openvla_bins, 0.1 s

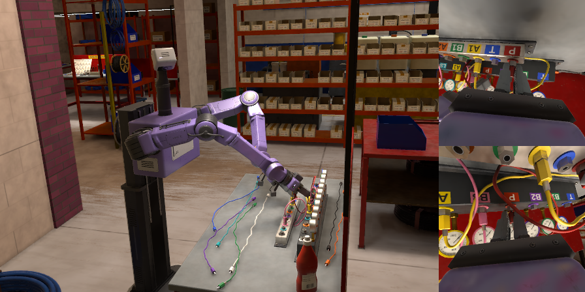R 389 210 1899, 79 54 28, -13 -29 95, 13. L 337 209 2027, 69 70 -21, 53 -28 80, 13. Base. Camera 859, -5 -96 -29

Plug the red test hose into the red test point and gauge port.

128 128 128 128 128 128 0 128 128 128 129 128 128 0 128 128 128
